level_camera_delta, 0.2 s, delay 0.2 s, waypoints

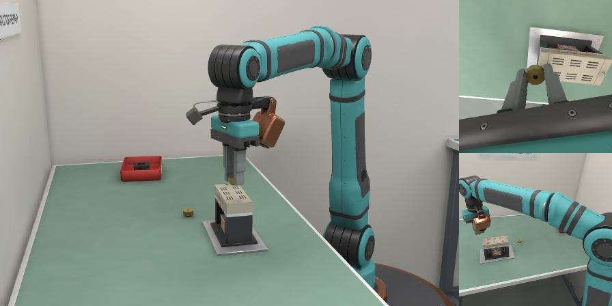R 9 335 1067, 0 100 -1, -53 1 85, 25. Camera 1359, 0 26 97, 100 0 0

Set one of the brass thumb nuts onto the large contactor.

R510527518501481500475
